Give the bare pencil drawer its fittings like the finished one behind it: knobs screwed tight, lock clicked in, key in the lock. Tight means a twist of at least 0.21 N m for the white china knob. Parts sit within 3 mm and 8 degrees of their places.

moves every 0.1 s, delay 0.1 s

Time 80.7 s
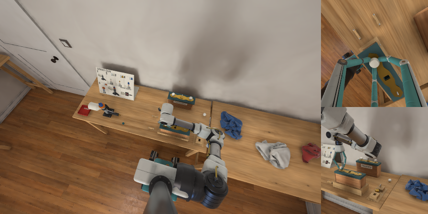C563 R515767344501600500598499520028t500480699i517509699m482510699e594711301

R499498497500432500500t500499500i502501500m499501500e513472513
R499498498500424500500t500498500i502500500m499502500
R499499498500421500500t500497500i502500500m498502500
R499499499499420500500t500498500
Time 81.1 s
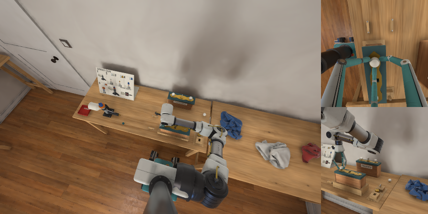C563 R515767344501600500569499573033t500478699i520511699m480511699e597705304

R499499499499419500500e509470513
R500499499499419500500i501501500
R500499499500419500500t500499500m499500500
R500499499500420500500
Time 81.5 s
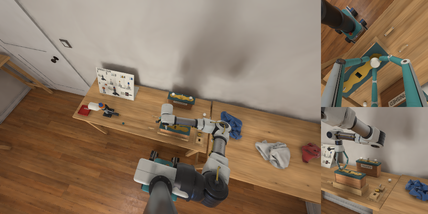C563 R515767344501600500500500600036t500476699i521511699m479513699e599696308

R500499500500420500500i501501500e505472510
R499499500499419499500t500499500
R499499501499419499500
R499499501499419500500
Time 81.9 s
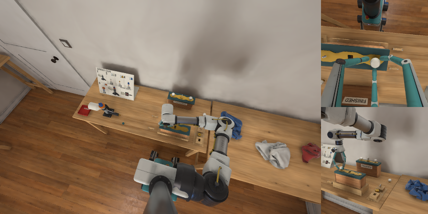C563 R515767344500600500417500556039t500474699i523513699m478513699e600687312

R499499500500419500500
R499499500500419500500e500475508
R498499500500419500500
R498499500500419500500
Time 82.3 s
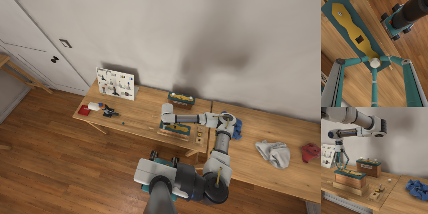C563 R515767344500600500404500472040t500474699i523513699m478513699e600680314

R498499500500420499500
R498499499500420499500
R498499500500419500500
R498500499499419500500e497477506
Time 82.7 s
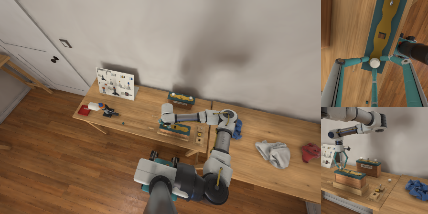C563 R515767344500600500459501409040t500474699i523513699m478513699e599673317

R498499499499419500500
R498499499500419500500
R498499499500419500500
R498499499500423500500
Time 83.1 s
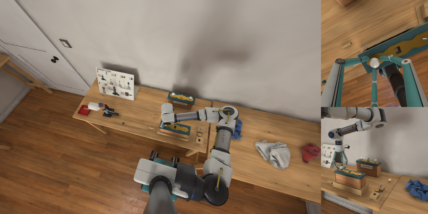C563 R515767344500600500543500410040t500474699i523513699m478513699e598666319

R498499499500444500500
R499499499500467500500
hold
hold
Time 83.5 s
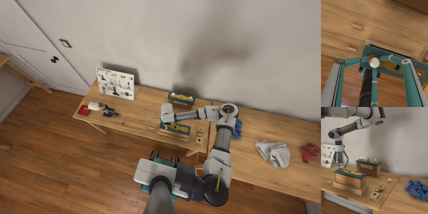C563 R515767344500600500590500457040t500474699i523513699m478513699e596662320

R499499499
hold
Rt500502500i498499500m502499500
R499499499500502499500t500504500i496498500m504498500
R499499500500507499500i496498500
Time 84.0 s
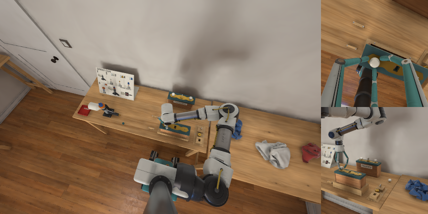C563 R515767344500600500592500461039t500474699i523513699m478513699e596661320

R499499500500527500500t500504500i496498500m504498500
R499499500501550500500t500504500i496498500m504498500
R499500500501567500500t500504500i500501500m499500500e507514495
R499500500501576500500t500503499i494498498m505495498
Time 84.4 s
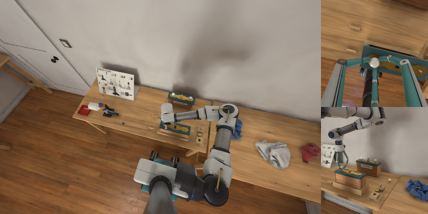C563 R515767344501600500585499448031t500479699i519510700m481512700e597663320

R500500500500579500500t500512496i482491494m516489494
R500500499500580500500t500520492i472485488m527483488
R500499500500581500500t500522492i470484487m530482487
R500499499500581500500e506519493
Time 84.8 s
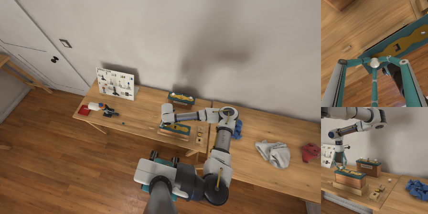C563 R515768344500600500512500401027t500481698i518509699m482511699e598669318

R500499499501581500500t500520493
R500499499501581500500
R500499499500581500500
R500499499500581500500
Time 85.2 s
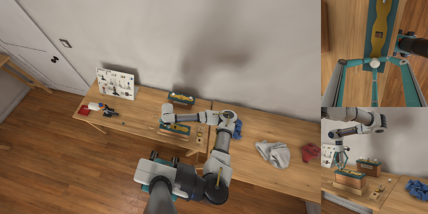C563 R515768344500600500440500420027t500482698i518509699m483511699e600675316

R500499498500581500500e502522492
R499499498500581499500
R499499498500581499500i470486487
R499499498500581500500
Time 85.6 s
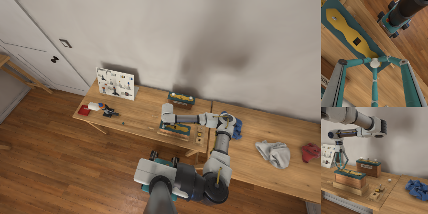C563 R515767344500600500400500505027t500482698i518509699m483511699e601682313

R499499499501581500500
R499499499501581500500e499524489
R499498499500581500500
R498498499500581500500t500516495i474489490m525484490
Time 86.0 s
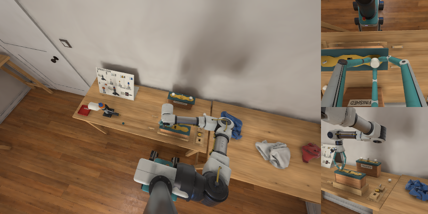C563 R515767344500600500432500573027t500482698i518510699m483511699e600691310

R498499499500581500500t500518494i470489488m526482488
R498499499500581500500t500520493i467488487m527480487
R498499499500581500500t500513496i475493492m518485492e492528487
R498499500500581500500t500514496i474494492m519484492
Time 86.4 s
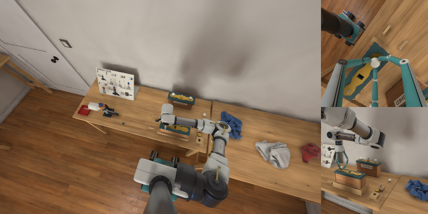C563 R515768344500600500522500598027t500482698i519508699m484512699e598700306

R498499500500582499500t500516495i470492490m522482490
R498499500500578499500t500519494i466492488m523478489e488528486
R498499500501558499500t500520493i464495487m522474488
Ri462498487m519471488
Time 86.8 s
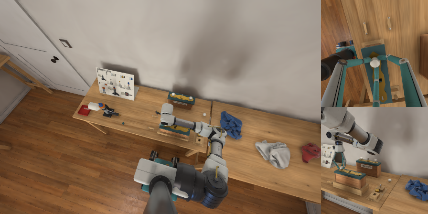C563 R515768344500600499588500547027t500482698i521504699m488516698e595709302

Ri461501487m516469488
R499499500500499500500i461502487m516467488
Rt501520493i460503486m515466487
Rt501520493i460504486m515465487
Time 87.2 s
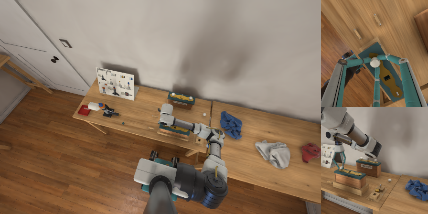C563 R515768344500600500598500521027t500482698i521503699m490517698e593711301

Rt501520493i460504487m515464487
hold
Rt501518494i465498488m518470488
Rt500508498i484501496m507485496
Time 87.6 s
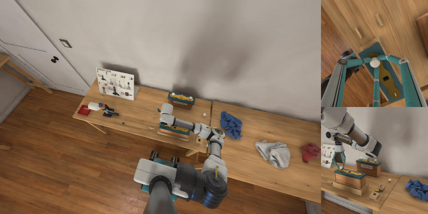C563 R515768344500600500597500526027t500481698i521503699m489516699e594711301

R499498499t500499500i500501500m499500500
Ri501501500m499500500
R498497499t500499500i501502500m498500500
R498495499t500499500i501502500m498500500
R498493499t500497500i502503500m496501500
R501486500t500489500i506508500m487502500
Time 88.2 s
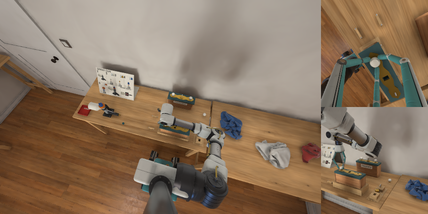C563 R515767344500600500597500525033t500479698i523505699m486518699e593711301

R504478501500499500500t500488501i507510501m486501501e508485507
R520479507500491500500m489500501e524471507
R540486514500480500500i502505500m495499500e539464501
R561497521500467500500m498499500
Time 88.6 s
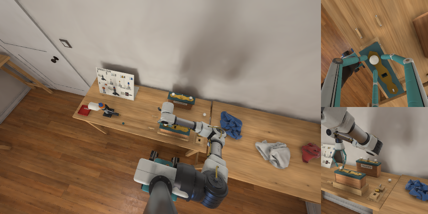C563 R516762344500600500596500527054t500467699i530515700m472519700e596707303

R574506525500456500500
R579512527500449500500
R580516528500443500500
R580519528500439500500t500499500
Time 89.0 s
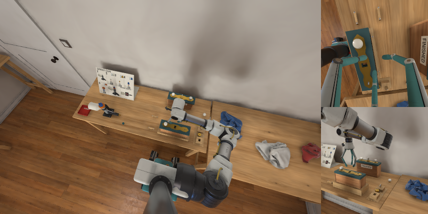C563 R537763351500600500578500563056t500466699i530517699m470518700e611697299

R580521528500435499500
R581523528500432499500
R581525528500431499500
R581526528500431500500
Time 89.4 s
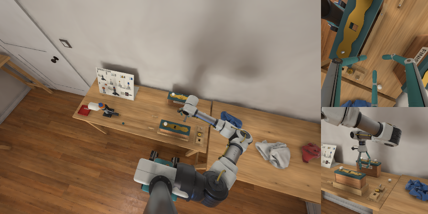C563 R562770360500600500521500598057t500466699i530517699m470518700e622690292

R581528528501431500500
R580530528501433500500
R579532527501436500500
R576533526501443499500
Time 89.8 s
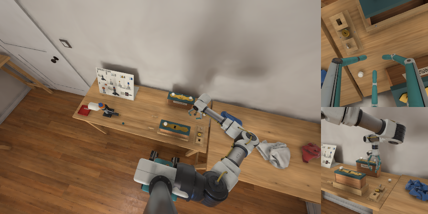C563 R587779369500600499450500587057t500465699i530517699m470518700e626686288

R571534525501449499500
R560534521501460499500
R549533517501471499500
R534529511501483499500
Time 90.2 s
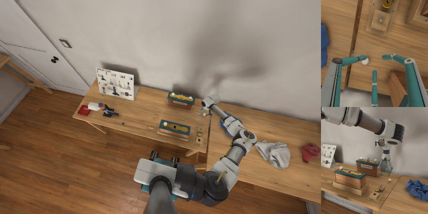C563 R610790377499600499411500546057t500465699i530517699m470518700e623687291

R521524506501491499500
R509517502e489506509
R504510500e493503506
hold
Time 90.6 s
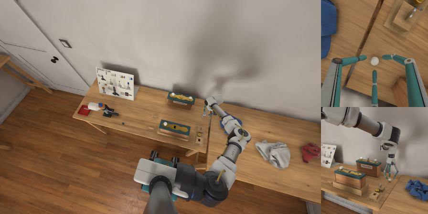C563 R619799380499600500405500532057t500465699i530517699m470518700e618691294

hold
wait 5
R498498499
hold
hold
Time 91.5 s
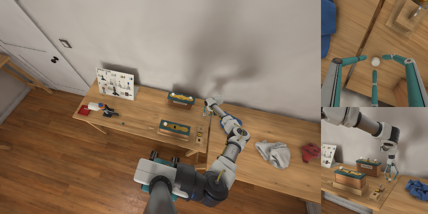C563 R620800380500600500405500532057t500465699i530517699m470518700e618691295

hold
R496498502
R494497505
R494498505
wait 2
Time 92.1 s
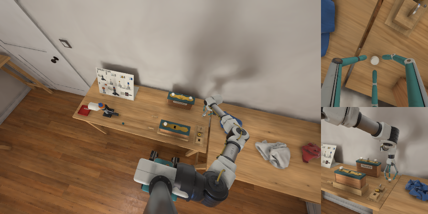C563 R619800382500600500405500532057t500465699i530517699m470518700e617691296

hold
hold
R498499499
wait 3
R499503499500499500500t500505500i496498500m504497500
R499508499
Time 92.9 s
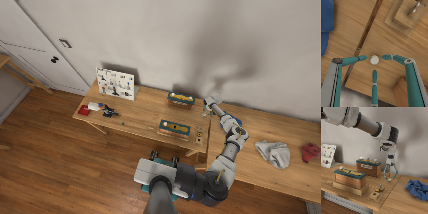C563 R619800382500600500405500532057t500465699i530517699m470518700e616691296

R499513499t500505500i496498500m504497500
R499514499t500505500i496498500m504497500
R500512499t500505500i496498500m504497500
R499508499t500505500i496498500m504498500
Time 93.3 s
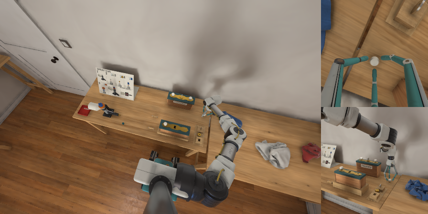C563 R619804382500600500405500531045t500472699i525515699m475514700e614693297

Rt500505500i496498500m505498500
Rt500505500i496498500m505498500
Rt500505500i496498500m504497500
Rt500501500i496498500m504497500
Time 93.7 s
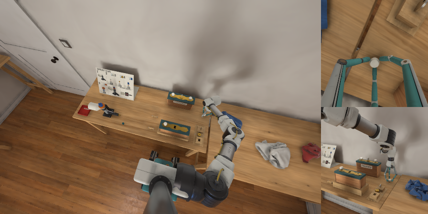C563 R619806382500600500405500531032t500479699i520512699m481511700e613694298

Rt500501500i499499500m502498500
Rt500509497i490494497m511493496
Rt500517494i480489492m521488491
Rt500522492i474485489m527485488
Rt500520493m526485489
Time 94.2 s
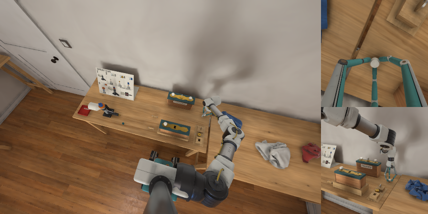C563 R619806382500600500405500531028t500481699i518511699m483510699e613694298

Rm525485489
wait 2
R496487497500497500500
R492475494500492500500
R482463485500478500500
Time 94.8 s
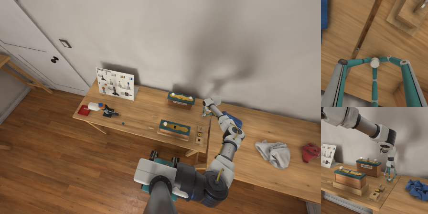C563 R618805381500600500405500530027t500482698i518511699m484510699e613694297

R471456476500463500500
R462454469500449500500e534473476
R457455466500441500500e530472479
R455458465499436500500
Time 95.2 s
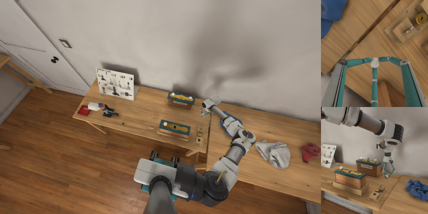C563 R610792375500600501400500491027t500482698i518511699m484510699e623688291

R455462464499434500500
R456465465499433500500
R458467466499433500500
R458468466499433500500e511480492
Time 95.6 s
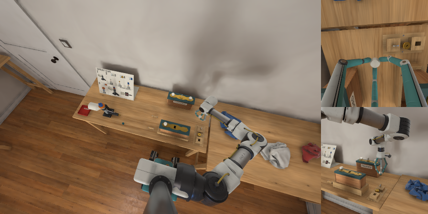C563 R596780365500600500431501428027t500482698i518511699m484510699e630680285

R458469467499433500500
R456470466499432500500
R455470465499432500500
R453471463499432500500
